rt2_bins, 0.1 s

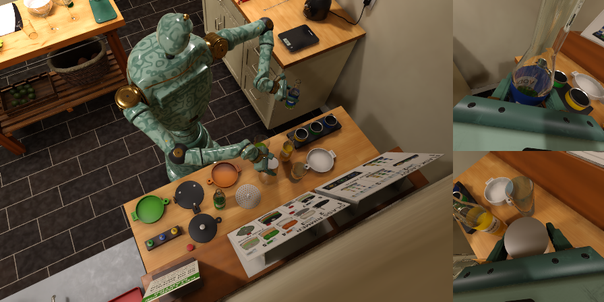R 622 121 138, 51 47 -72, 68 -74 -1, 70. L 409 507 142, 70 62 -34, 66 -75 -2, 57. Base. Camera 895 -412 1444, -33 29 -90, 66 76 0

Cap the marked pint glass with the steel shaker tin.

0 128 128 128 128 128 128 115 128 128 128 128 128 128 147 128 128 128
